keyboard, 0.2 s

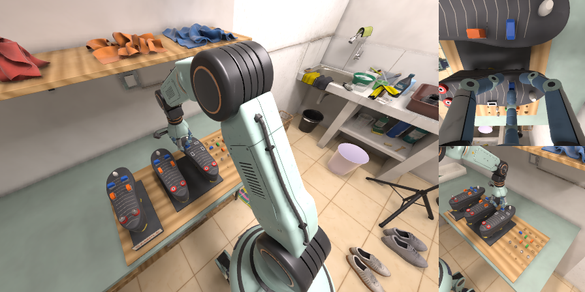R -178 523 472, 0 100 0, -11 -1 99, 30, tips 0 -24 147, 21 12 147, -19 10 145. Base. Camera 714, 0 75 67, 100 0 0

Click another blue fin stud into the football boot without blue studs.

> f6 z2 middle -1 1 1
